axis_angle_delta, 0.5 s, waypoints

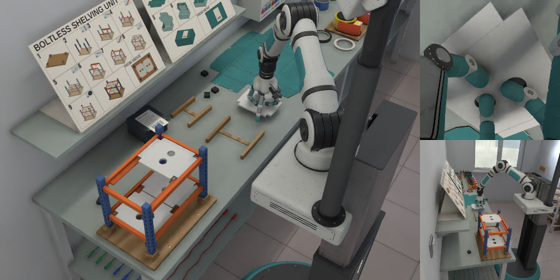R 472 -417 41, 0 0 -100, 100 0 0, 21, tips 0 -16 129, 100 -33 140, 14 13 132, -15 13 132, -89 -29 145. Base. Camera -273 1051 1417, 41 -59 -70, -82 -57 1

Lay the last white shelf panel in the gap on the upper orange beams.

position: -0.2 16.5 8.8; rotation: 0.97 -0.24 -0.05 1.6; gripper: 0.6; thumb: 0.0 0.0 0.0; index: 0.0 0.0 0.0; middle: -0.6 -0.1 -0.3; ring: 0.6 -0.1 -0.3; little: 0.0 0.0 0.0
base: 0.0 0.0 0.0
